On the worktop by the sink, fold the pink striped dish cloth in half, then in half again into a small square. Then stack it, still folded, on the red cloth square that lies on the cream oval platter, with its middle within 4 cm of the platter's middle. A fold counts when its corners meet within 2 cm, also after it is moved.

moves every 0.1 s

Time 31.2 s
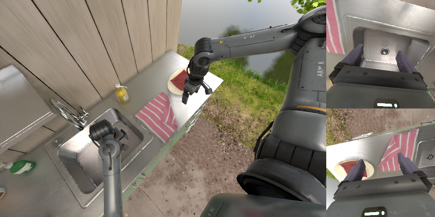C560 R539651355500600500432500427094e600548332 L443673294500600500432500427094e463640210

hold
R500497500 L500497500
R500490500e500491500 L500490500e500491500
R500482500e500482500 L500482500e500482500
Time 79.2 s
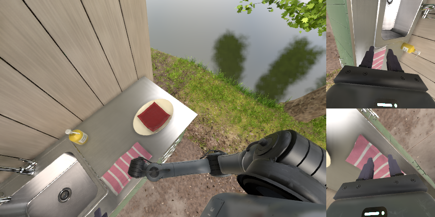C560 R468712271494599511516512402042e562653267 L423704218448571548449429549038e408609150

R501500501
hold
R498500498500504500503 L497499496500500500503
R495500495499511500500 L492496491e501492480
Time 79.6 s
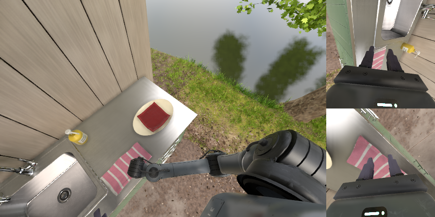C560 R468712271494599512514512402042e561653267 L423704218448571548449429549038e408609149

R492500492497516500500e492500495 L487494487e503489471
R490500492497518500500 L487494486e504489471
R491500496498519500500 L488494489e504489474
R488499496497519500500 L488495489e505489476
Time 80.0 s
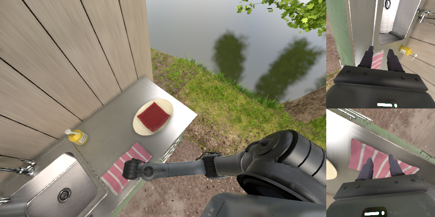C560 R464712268497600509488509401045e556653265 L417701212448571548449429549041e409604137

R486500497497518500500 L487495489e505489478
R485500498497518500500 L488496490e505489480
R484500500497518500500 L488496492e504490483
R484500500498518500500 L489497492
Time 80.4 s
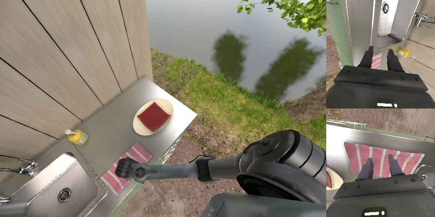C560 R457712267499600504457504410045e548652262 L411699208448571548449429549041e411599129

R483500501498518499500 L489497494
R481499502497518500500 L489498495
R483500502498516500500 L490499497
R488500501499512500500 L493499498
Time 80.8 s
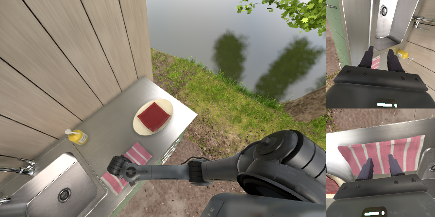C560 R449712268501600501436501424045e539650259 L407698206448571548449429549041e412596126

R492500501499507500500 L496499499
hold
R500500500500501500500
hold
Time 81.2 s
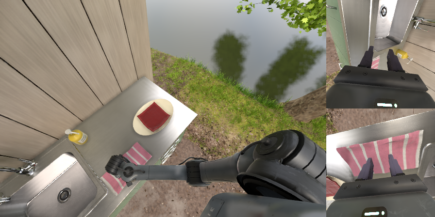C560 R448712268501600500432501427045e536649259 L406698205448571548449429549041e412595125

hold
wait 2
Re504500504
hold
hold
